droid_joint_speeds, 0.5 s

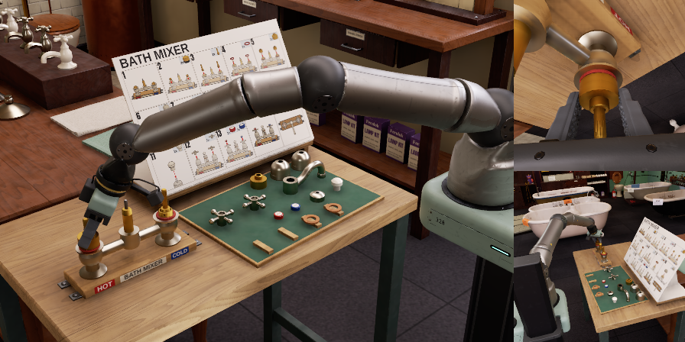R joints 21 68 -28 52 32 38 -7, 712 -438 932, 36 -30 -88, 64 77 -1, 39. Torso joints 583. Base. Camera 1186 677 1680, -56 -69 -47, -77 64 -1

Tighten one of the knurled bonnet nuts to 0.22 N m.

[-0.15, 0.39, -0.64, -0.64, -0.13, 0.65, 1.70, 0.68, 0.001, 0.000, 0.000, 0.000]
